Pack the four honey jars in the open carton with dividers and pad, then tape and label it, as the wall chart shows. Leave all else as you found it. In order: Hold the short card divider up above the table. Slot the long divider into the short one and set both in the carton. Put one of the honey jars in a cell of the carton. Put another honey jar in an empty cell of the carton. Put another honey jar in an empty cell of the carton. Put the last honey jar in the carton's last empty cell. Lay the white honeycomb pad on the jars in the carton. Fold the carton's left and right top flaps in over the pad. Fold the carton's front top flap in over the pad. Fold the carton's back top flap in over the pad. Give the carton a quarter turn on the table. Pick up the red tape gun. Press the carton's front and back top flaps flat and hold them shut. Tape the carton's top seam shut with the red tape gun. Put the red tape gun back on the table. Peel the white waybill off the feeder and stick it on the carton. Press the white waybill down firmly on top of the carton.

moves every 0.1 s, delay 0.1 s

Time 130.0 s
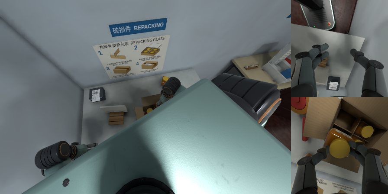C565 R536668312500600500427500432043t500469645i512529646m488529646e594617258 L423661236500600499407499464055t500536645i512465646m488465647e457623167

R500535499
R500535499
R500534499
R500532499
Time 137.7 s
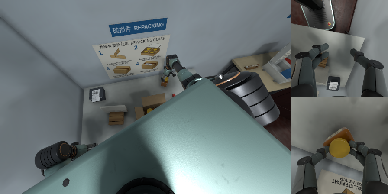C565 R552696390500600500428500431047t500467645i512531647m488531646e566611316 L423661236500600499407499464055t500536645i512465646m488465647e457623167

Ri500484496
Rt500524492i500482495m500482495
Rt500524492
R499497498
R499492499
R500485499
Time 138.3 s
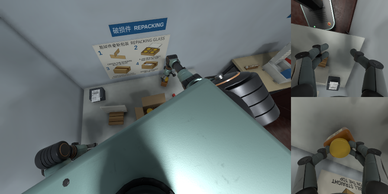C565 R552695389500600500428499431043t500470645i512529646m488530646e567612315 L423661235500600499407499464055t500536645i512465646m488465647e457623167

R501477500
R500473498
R500478498
hold
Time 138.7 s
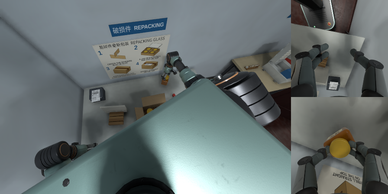C565 R552688389500600500428500431043t500470645i512529646m488530646e570611314 L423661235500600499407499464055t500536645i512465646m488465647e457623167

hold
hold
hold
hold
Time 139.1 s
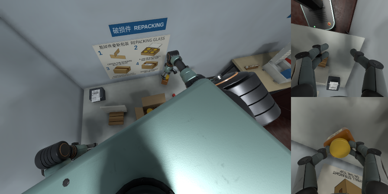C565 R552687389500600500428500431043t500470645i512529646m488530646e571611314 L423661235500600499407499464055t500536645i512465646m488465647e457623167

R492491493
R482486487
R468479479500501499500
R458474473499502499500
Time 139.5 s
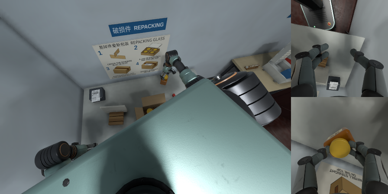C565 R545683385500600500427500431043t500470645i512529646m488530646e571614310 L423661235500600499407499464055t500536645i512465646m488465647e456623167

R453471469500503500500
R452470468501505500500
R453470468502508501500
R452470468503511502500
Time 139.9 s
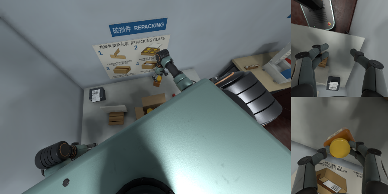C565 R526672373500600502422501437043t500470645i512529646m488530646e565620303 L423661235500600499407499464055t500536645i512465646m488465647e457623167

R453471469503513502500
R453471469503515503500
R452470468503516504500
R454471468502517504500
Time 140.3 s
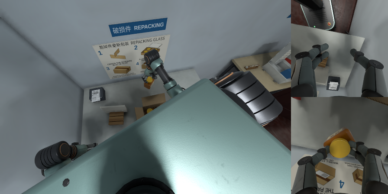C565 R509662362498600506412501452043t500470645i512529646m488530646e555624296 L423661235500600499407499464055t500536645i512465646m488465647e457623167

R456472470502516505500
R461475474502514505500
R473482481501510503500
R484489488499505501500
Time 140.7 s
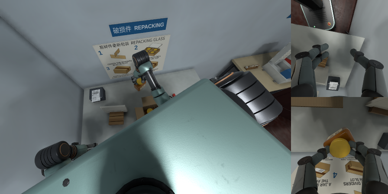C565 R491652350493599510404496473043t500470645i512529646m488530646e534627283 L423661236500600499407500464055t500536645i512465646m488465647e457623167

R493494495499502500500
hold
hold
R502497499
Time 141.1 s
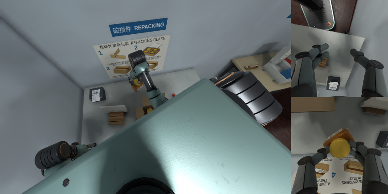C565 R488651348494599509403496475043t500470645i512529646m488530646e531626282 L423661236500600499407499464055t500536645i512465646m488465647e457623167

B500500499
B496503493
B489508480
B480515464
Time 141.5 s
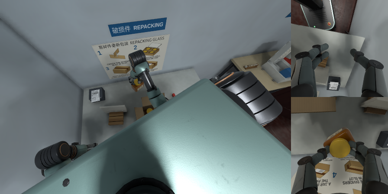C565 R489651348494599509403496475043t500470645i512529646m488530646e531626281 L423661235500600499407499464055t500536645i512465646m488465647e457623165

B473521450
B468526440
B464530433
B460533425
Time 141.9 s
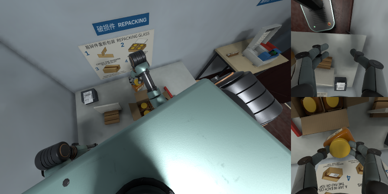C565 R489651348493599509403496475043t500470645i512529646m488530646e530626282 L423660235500600499407499464055t500536645i512465646m488465647e457623166

B460533424
B461533424
B465530431
B469527438
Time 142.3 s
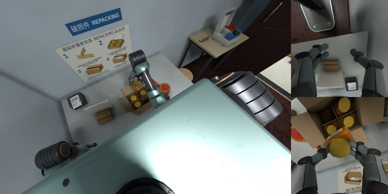C565 R488651349493599509403496475043t500470645i512529646m488530646e530626283 L423661236500600499407499464055t500536645i512465646m488465647e457623168

B474521450
B479516461
B487510475
hold
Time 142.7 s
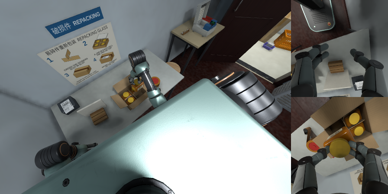C564 R489651349494599509403496475043t500470645i512529646m488530646e531626284 L423661236500600499407500464055t500536645i512465646m488465647e457623169

hold
R500499502
hold
hold
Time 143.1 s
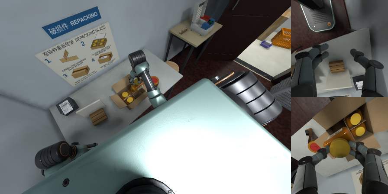C565 R489651348494599509403496475043t500470645i512529646m488530646e531626281 L423661235500600499407499464055t500536645i512465646m488465647e457623166

hold
hold
hold
hold
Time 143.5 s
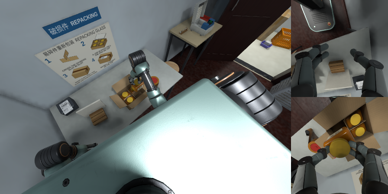C565 R489651349494599509403496475043t500470645i512529646m488530646e531626282 L423661236500600499407499464055t500536645i512465646m488465647e457623167

R501499500
R501506499499500499500
R500516497497500498500
R499528497495500497500
